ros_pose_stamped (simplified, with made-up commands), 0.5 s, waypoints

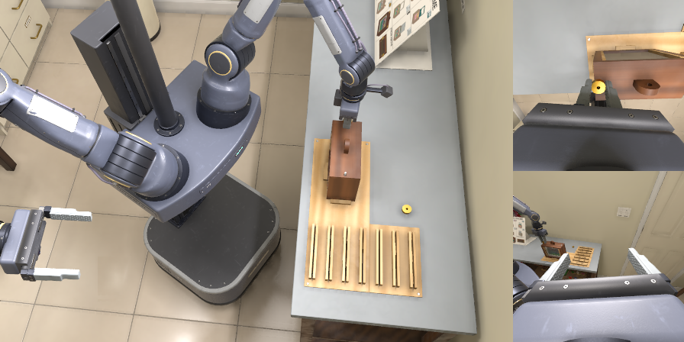R 229 -433 1313, 78 59 -21, 62 -77 16, 110. L 387 301 964, 0 0 -100, 39 -92 0, 24. Base. Camera 731 -474 2169, -33 36 -87, 80 60 -6
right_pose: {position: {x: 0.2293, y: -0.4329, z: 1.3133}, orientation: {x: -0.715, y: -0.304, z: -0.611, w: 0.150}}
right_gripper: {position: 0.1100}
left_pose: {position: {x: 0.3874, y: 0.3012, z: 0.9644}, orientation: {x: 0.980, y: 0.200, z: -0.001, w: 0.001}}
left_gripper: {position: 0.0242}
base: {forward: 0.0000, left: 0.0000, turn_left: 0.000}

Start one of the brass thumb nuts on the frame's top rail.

right_pose: {position: {x: 0.2293, y: -0.4328, z: 1.3133}, orientation: {x: -0.715, y: -0.305, z: -0.611, w: 0.150}}
left_pose: {position: {x: 0.3877, y: 0.3009, z: 0.9642}, orientation: {x: 0.999, y: 0.052, z: -0.001, w: 0.001}}
left_gripper: {position: 0.0392}
